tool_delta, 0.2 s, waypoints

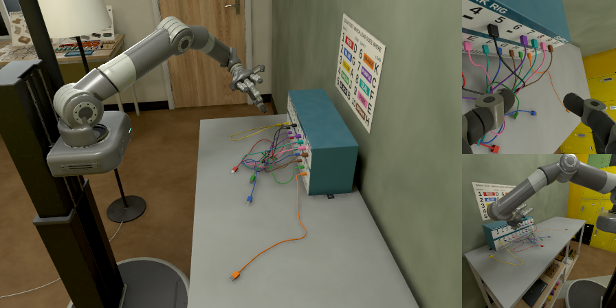R 84 646 1325, 45 43 -78, -21 -80 -56, 56, tips 0 -40 176, 30 125 157, 0 39 178, -30 124 157. Base. Camera 893, -3 55 83, 100 5 0

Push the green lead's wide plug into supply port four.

R493514502509491513511t500493500i500499501m500506500r500500500 B500500500
